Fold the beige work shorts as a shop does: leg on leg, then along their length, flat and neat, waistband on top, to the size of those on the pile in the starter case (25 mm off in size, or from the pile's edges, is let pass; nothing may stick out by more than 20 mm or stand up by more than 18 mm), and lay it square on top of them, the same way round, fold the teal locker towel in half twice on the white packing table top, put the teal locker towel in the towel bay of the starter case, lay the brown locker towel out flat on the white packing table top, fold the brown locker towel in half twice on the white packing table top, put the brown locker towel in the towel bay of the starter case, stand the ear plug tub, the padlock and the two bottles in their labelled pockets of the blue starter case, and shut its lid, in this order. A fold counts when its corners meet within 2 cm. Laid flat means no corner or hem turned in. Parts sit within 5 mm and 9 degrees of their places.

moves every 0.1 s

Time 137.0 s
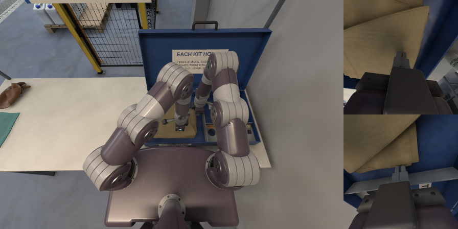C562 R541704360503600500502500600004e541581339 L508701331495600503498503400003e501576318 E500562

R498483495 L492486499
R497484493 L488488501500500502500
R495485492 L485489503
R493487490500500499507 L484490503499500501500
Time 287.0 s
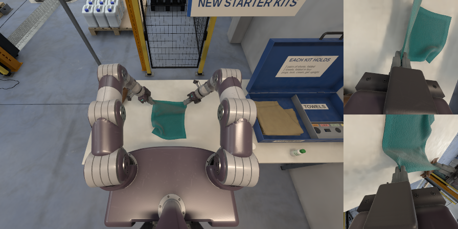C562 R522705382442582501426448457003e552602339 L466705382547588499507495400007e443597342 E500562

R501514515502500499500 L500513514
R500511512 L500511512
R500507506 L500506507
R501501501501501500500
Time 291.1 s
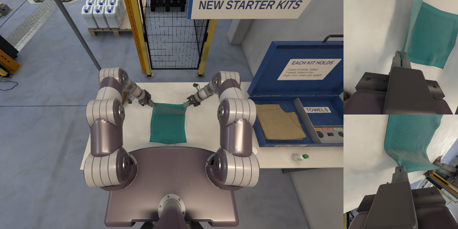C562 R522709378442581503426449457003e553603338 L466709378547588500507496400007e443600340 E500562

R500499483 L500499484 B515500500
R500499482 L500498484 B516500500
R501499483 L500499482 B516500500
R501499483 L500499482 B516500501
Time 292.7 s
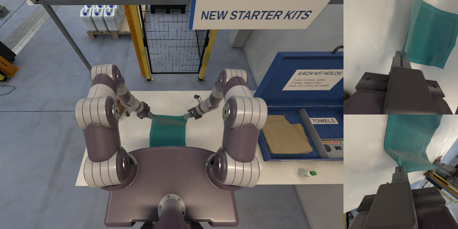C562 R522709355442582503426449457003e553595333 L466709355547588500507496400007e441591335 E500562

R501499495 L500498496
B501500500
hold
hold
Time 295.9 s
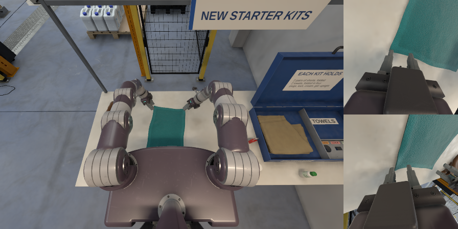C562 R526724382450587500421455458034e552619340 L463724385537591484507480402040e445629340 E500562

R503494499
L500498498
hold
hold
hold
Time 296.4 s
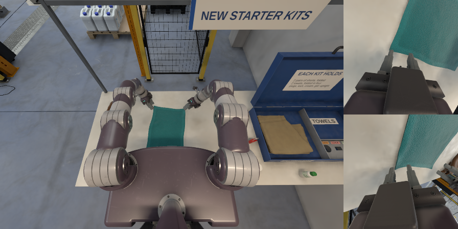C562 R527723383450587500421454458034e552618340 L463724385537591483507479402040e445628340 E500562

hold
R500497497500503499500 L500497497501500501500
R500495497499505498500 L499495496
R499493497498507498500 L499494495502501502500
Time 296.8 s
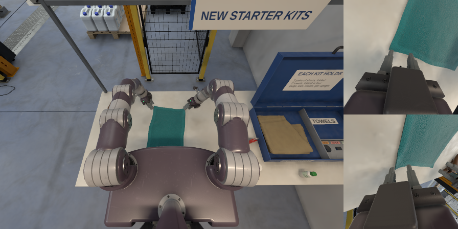C562 R527722382451587501419455462034e552616340 L463723384537592484507480402040e445624341 E500562

R499494496498508498503 L499494494502502502500
R500493496498508498500 L500493494502502502500
R500493495498508497500 L500493494502501502500
R500493494498509497500 L500493493502501503500
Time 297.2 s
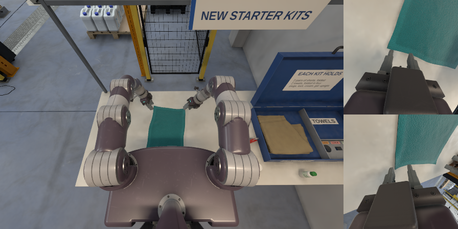C562 R526720380455589505413458475037e551610340 L462721382533593487506484401040e446616342 E500562

R499493495497510497500 L499493493502502503503
R499493494497511497500 L499493492502502503500
R499493493497511497503 L499493492502502503500
R499494493497512496500 L500494492502502503500
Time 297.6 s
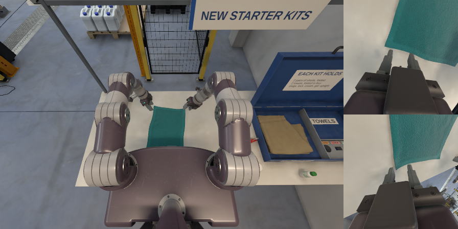C562 R526717378460591508408461493040e549604340 L462718379528595489503488401043e447609343 E500562

R499494493497512496504 L500494492503502503500
R499494492497512496500 L500494491503502503500
R499494491496513496500 L500494491503502503500
R498495491496514496500 L500495491503502504500
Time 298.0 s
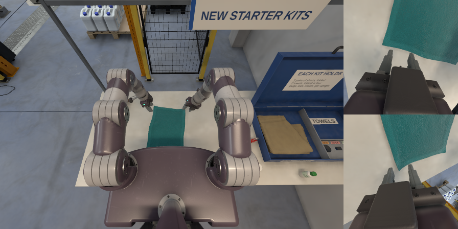C562 R526715376468594511407466513041e545599339 L462716376524597493501493400043e449602342 E500562

R498495491497514496503 L500496490502502504500
R499496490496513496500 L500496491503502503500
R499497490496513496500 L500497490503502503503
R498498489497514496500 L500497490503502504500
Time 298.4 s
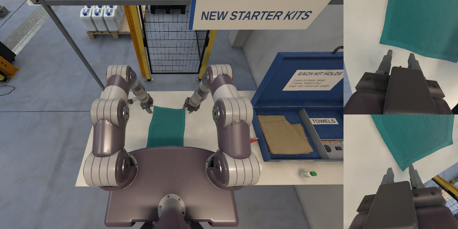C562 R525714372476596511410473534044e542594338 L462715372518598497498497400046e451597341 E500562

R498498489497515496503 L500498489503502504500
R498498489496515496500 L500498489503502504500
R498499488496516497500 L500499489502502503500
R498500488497517498500 L500500490501502502500
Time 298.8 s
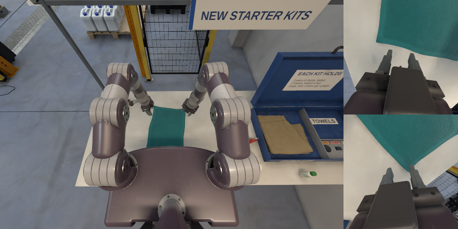C562 R524713368483598511420480557047e537591338 L462715368513599500495501400046e453593340 E500562

R498501488497517498500 L501501489501501502500
R497502487497517499500 L501501489501501503500
R496502487498518499500 L501502489
R496503486498518499500 L501503488501501502500
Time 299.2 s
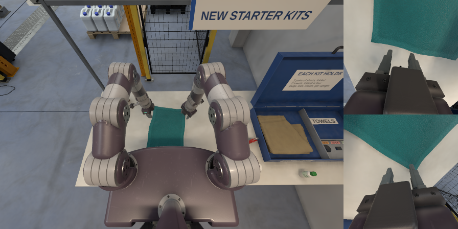C562 R522714363488599511438484577047e533591337 L462716364510599501494502400046e455592339 E500562

R496504485498517499500 L501503488501501502503
R496504486498516499500 L501503489501501502500
R496504486497516499500 L502505489501501502500
R496505486497516499500 L502505490501501502500
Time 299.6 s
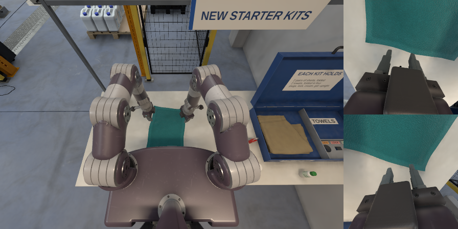C562 R520717358492599510460488591047e530592335 L463718359507600503492503400049e457593339 E500562

R496506486498515499503 L502505490
R496505486498514499500 L502505489500501502500
R495505486498514500500 L502506489501501502500
R496506486498514500500 L502506490501501502500
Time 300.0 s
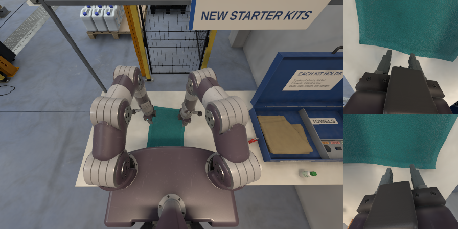C562 R518719352494599508481491598050e526594333 L463721355504600504491504401049e459595338 E500562

R496506487498513499500 L501505491
R496506488498512499500 L501506491501500501500
R496506489499511500500 L502506491501501501500
R496505489499510500500 L502505491
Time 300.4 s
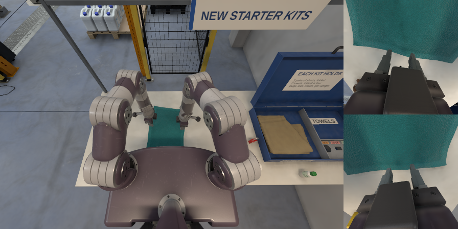C562 R516722347497600507499493600050e523597330 L464724352503600504489505401049e461597335 E500562

R497504490499509499500 L502504493501500501500
R497505490499509499500 L501504493501500502500
R498504492499507500500 L501504494
R499502495499504500500
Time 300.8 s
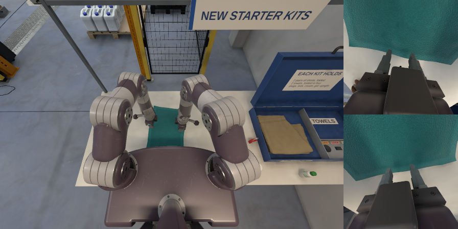C562 R515724344498600505511495599050e521598329 L464726350501600505489505401049e462599334 E500562

hold
hold
L500499498
hold
hold
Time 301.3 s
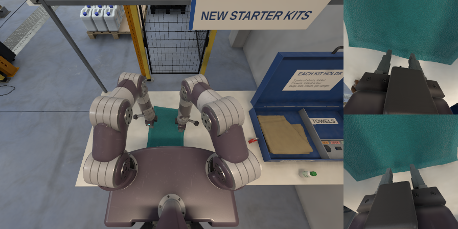C562 R515725344498600505511495599050e520599329 L464725350501600505489505401049e462599334 E500562

R500503499 L501503498499500500500
R500508500499500500500 L502507498499500500503
R500511501 L502510498499500500500
R501512501498500499503 L502511498498500500500
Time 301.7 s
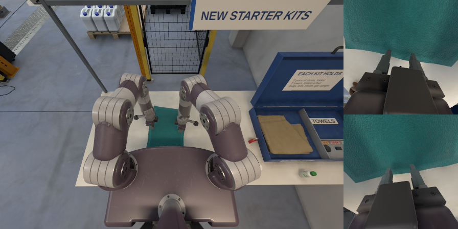C562 R515728344498600503511497599050e520602331 L465728349501600504489504401052e463602335 E500562

R501512501498500499500 L502512497498501501500
R500513501 L502512497498501501500
R500511501499500500500 L502510497
R500508500 L502508497499499500500
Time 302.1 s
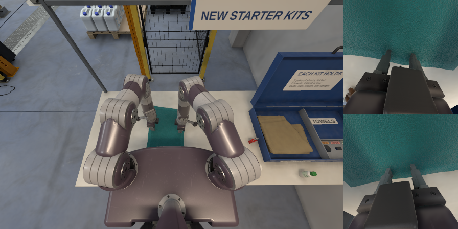C562 R515734345500600500511500599053e518607336 L466734348500600500488500401052e464607339 E500562

R500504500500500500497 L501504497500499500497
R501504499500500500496 L500503498500500500500
hold
R501504499499500500503
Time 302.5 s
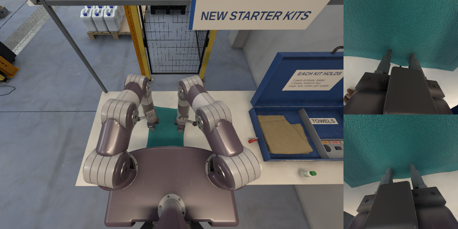C562 R515734346500600501511500599049e518607337 L466734349500600500489500401049e465607340 E500562

hold
hold
L500502499500500500503
hold
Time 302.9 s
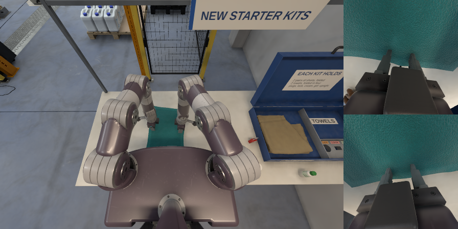C562 R515734346500600500511500599052e518607338 L466734349500600500489500401052e465607340 E500562

hold
R501504499500500500494 L500503500500500500493
hold
hold
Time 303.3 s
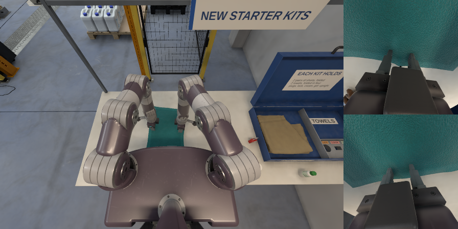C562 R515734347500600500511500599046e518607338 L466734349500600500489500401045e464607341 E500562

hold
R501505498500500500495 L500502500500500500496
hold
R501505498500500500494 L500503500500500500494
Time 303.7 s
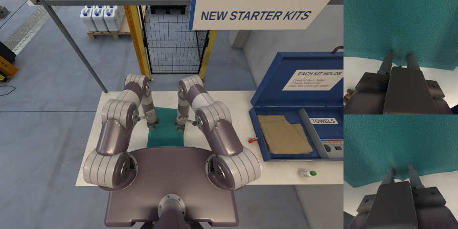C562 R515734347500600501511500599041e518607338 L466734349500600500489500401041e465607341 E500562

hold
R501505498499500500495 L500503500500500500495
hold
R501505498500500500495 L500503500500500500495
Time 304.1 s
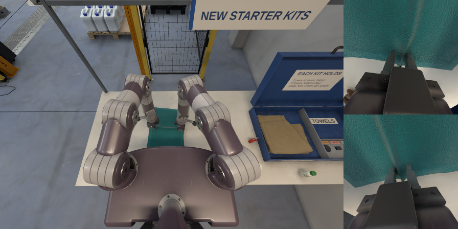C562 R515734347500600500511500599031e518607338 L466734349500600500489500401031e465607341 E500562

hold
R501505498500500500494 L500503499501500500495
hold
R501505498499500500494 L500503499500500500494
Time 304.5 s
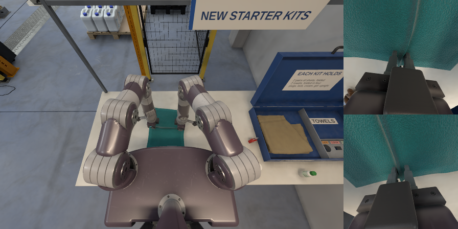C562 R515734347500600501511499599022e518607338 L466734349500600501489500401022e464607340 E500562

hold
R501505498500500500494 L500503500500500500494
hold
R500505498500500500493 L500503499500500500494
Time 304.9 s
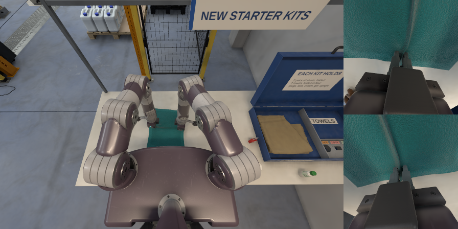C562 R515734347500600501511499599013e518607338 L466734349500600500488500401012e465607340 E500562

R501505498499500500493 L500503499500499500494
hold
hold
hold
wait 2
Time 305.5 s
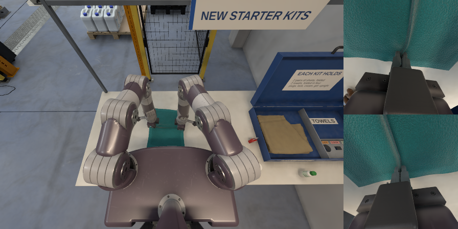C562 R515734346499600500511500599006e518607338 L466734349500600500489500401007e465607340 E500562

hold
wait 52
L500503499499500500500
hold
hold
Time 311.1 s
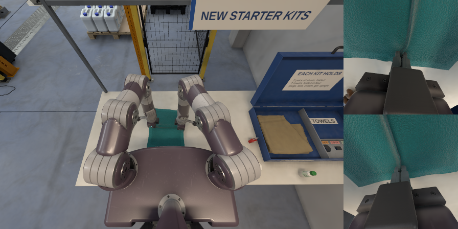C562 R515734346500600500511500599006e518607338 L466734349500600500489500401007e465607341 E500562

hold
hold
hold
L500503498
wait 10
R500498499500499500500 L500496498
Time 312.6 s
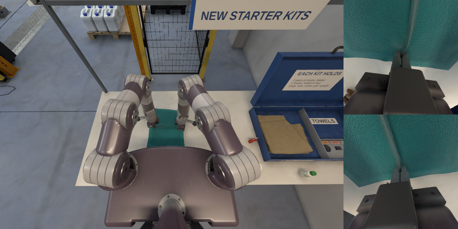C562 R515733346500600500511500599006e518607338 L466734349500600500489500401006e465607340 E500562

R500491499500498500500 L500488498500498500500
R500485499500497500490 L500482499500497500500
R501480497500497500500 L500478498500497500490
R501478496 L500476496
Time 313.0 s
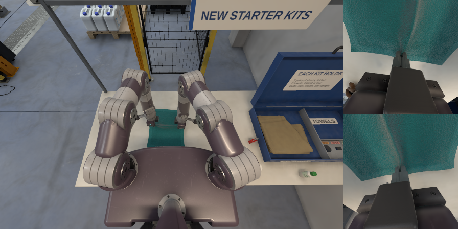C562 R514727346499600500507500600005e518601337 L466726348500600500493500400004e464600339 E500562

R501477497500498500500 L501475497500499500500
R501476498 L501474499
R502475498 L502472500
R504473498500501499500 L505470503500500500500
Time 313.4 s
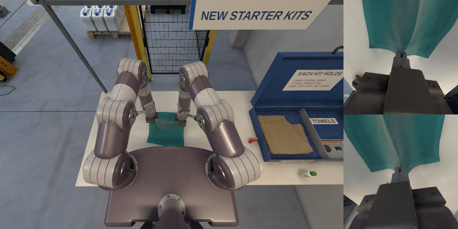C562 R515715346499600501506499600005e518590336 L467714349500600501493501400004e465588339 E500562

R506472499 L507469505501501500500
R508470502500501500500 L510469506501503500500
R511469505501502501500e515472494 L513469511501503500500e506475489
R513471506501503501500 L515473514501503500500
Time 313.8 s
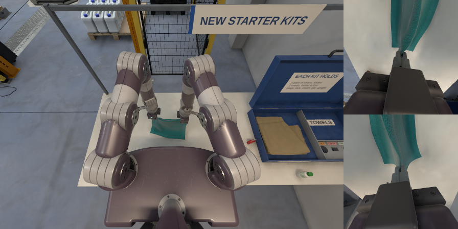C562 R519708348499600503509497600005e522583336 L471706353502600504490504401004e467581338 E500562

R515474507502504501500e518478488 L516477515501503501500e507487484
R515479509502503500500e519484487 L517482518501503501500e508493483
R516485508502503500500e518490487 L517486517502503502500e507498484
R517487510501504500500 L518486519503503502500
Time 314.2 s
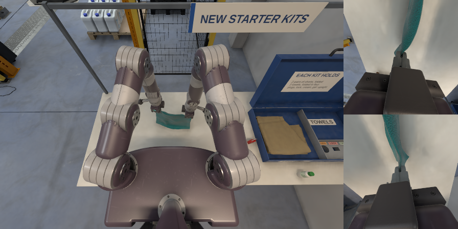C562 R525697353498600508514493599005e529572334 L479697361505600508485508401004e469574334 E500562

R518489512501503500500e518495493 L520489519503503502500e511502491
R519490515503503500500e518496490 L522491521503504503500e512507489
R520491515503504500500 L523491521503503503500
R522489517503504500500e519497492 L523489523504503503500e513507491
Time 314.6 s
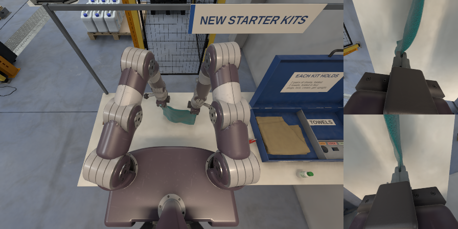C562 R534695359498599512519488597004e536571334 L488695370509599512481514403004e473575333 E500562

R523491519504504500500e519501490 L524491523504504503500e513512490
R523493518504504499500e518502490 L525492523504503504500e514514491
R524491520504504499500e517502492 L526491524504502504500e515514493
R524494520504504499500e517504494 L529493528505503504500e517518495
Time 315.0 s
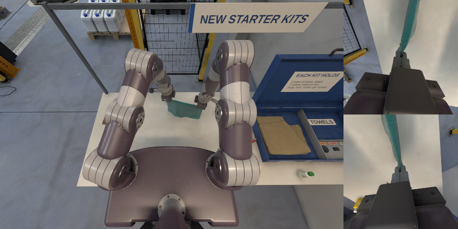C562 R545690367499598520525481595004e544568333 L497691378513598517476519405004e476575333 E500562

R525494521504504499500e516506494 L533493532505503504500e519522496
R525495521504503499500e516506494 L535493534506503504500e519525496
R525495521504503499500e515507494 L536493534506503505500e520527496
R525495520504504498500e513508495 L542493540507503504500e522534497
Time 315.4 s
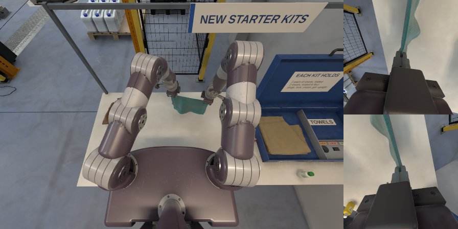C562 R555689376501596527529474592004e551569333 L506690387517596520473524407004e479579333 E500562

R525496519503504498500e512509495 L540493539507503505500e522536498
R523497518503504498500e511510496 L543493542508503505500e523541498
R523497517503503498500e510511496 L539495539508502506500e522542498
R521497515502503498500e509510496 L540495540508502506500e523546498
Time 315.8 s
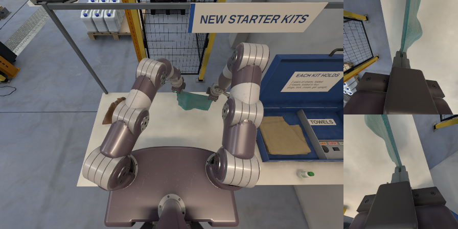C562 R565688384504594533532468589004e557571334 L515689395521595524470530409004e482585334 E500562

R519498514502503498500e508511496 L535495534507501507500e521545497
R512498508e504509496 L531495530e520543497
Re501506495 Le520544497
Re500506495 Le519544497
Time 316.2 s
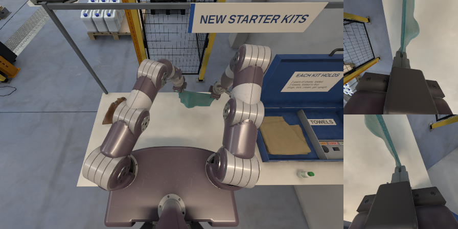C562 R568688387504594535533465588004e559572334 L516689395523594525470531410004e482586334 E500562

Re499506495 Le519544497
R499500498500500500500 L499499499500500500500
hold
hold
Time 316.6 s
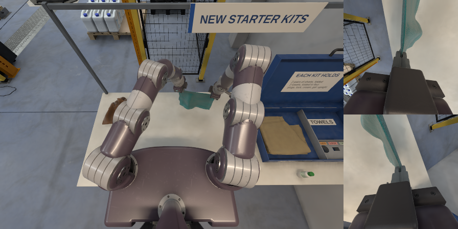C562 R567688387504594535532466588004e559572334 L517689395523594525470531410004e483587334 E500562

hold
hold
hold
hold
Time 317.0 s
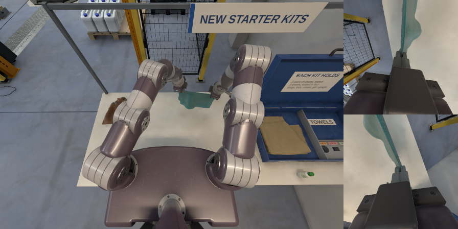C562 R567688387504594535532466588004e559572334 L517689395523594525470531410004e483587334 E500562

hold
hold
hold
hold
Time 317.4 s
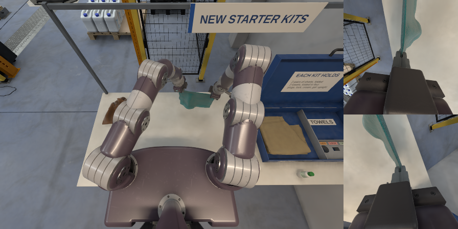C562 R567688387503594535532466588004e559572334 L517689395523594525470531410004e483587334 E500562

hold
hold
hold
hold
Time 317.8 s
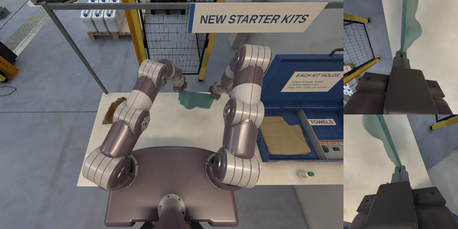C562 R567688387503594535532466588004e559572334 L517689395523594525470531410004e483587334 E500562

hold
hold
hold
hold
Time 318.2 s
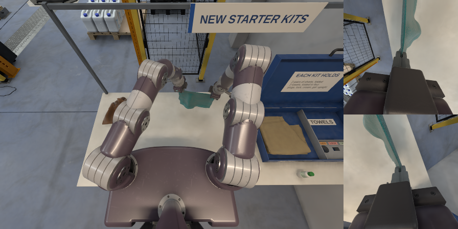C562 R567688387503594535532466588004e559572334 L517689395523594525470531410004e483587334 E500562

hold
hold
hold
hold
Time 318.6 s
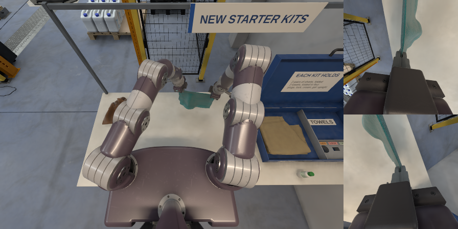C562 R567688387503594535532466588004e559572334 L517689395523594525470531410004e483587334 E500562

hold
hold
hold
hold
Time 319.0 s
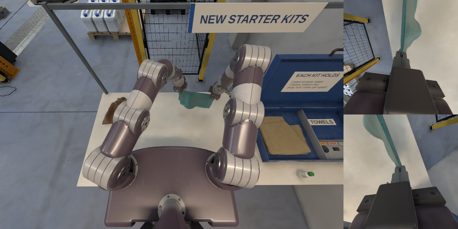C562 R567688387503594535532466588004e559572334 L517689395523594525470531410004e483587334 E500562

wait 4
R501498499501500498500 L497499500502499500500
R500498499501500497500e497503497 L498499501503498500500e500499500
R500499498502499496500 L499499501504497499500
R500500497502498496500e499501502 L500499502505497499500e502499499
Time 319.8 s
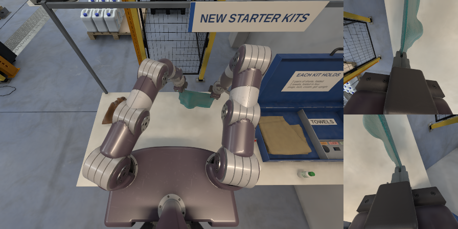C562 R567686387506593536530464588004e558571333 L517687396523593529473535410004e483584333 E500562

R499499497502498496500e498499506 L500498502506497499500
R499498498504499496500 L501498503506496498500
R498504499505498496500 L501500502506496498500
R495505501505497496500 L500501502505496498500
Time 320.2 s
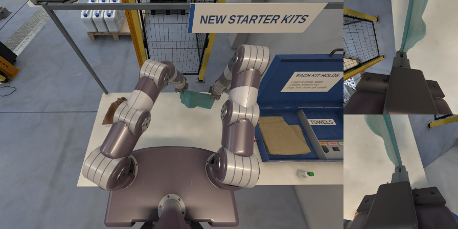C562 R568688386510592537527462588004e557572334 L519689398524590537477542412004e485586333 E500562

R495501500504497497500e496502503 L500499502505497499500
R498499498502498497500e497501502 L500499501504498499500
Re498501501
Re499502501
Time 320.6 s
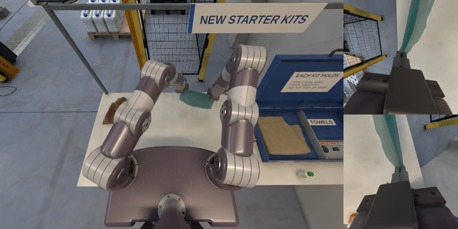C562 R568689386512591540523458588004e556573334 L520690399524588542481547414004e485586333 E500562

Re499501501
Re500501501 L499499500501499499500
Re500501500
Re500501500 L499499499501500500500
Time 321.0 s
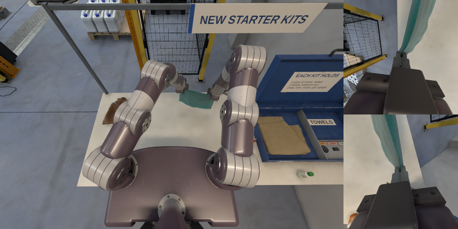C562 R568689386512591540523458588004e556573334 L520690399524587543482547414004e485586333 E500562

Re500501501
Re500501501
Re500502500
Re499501500
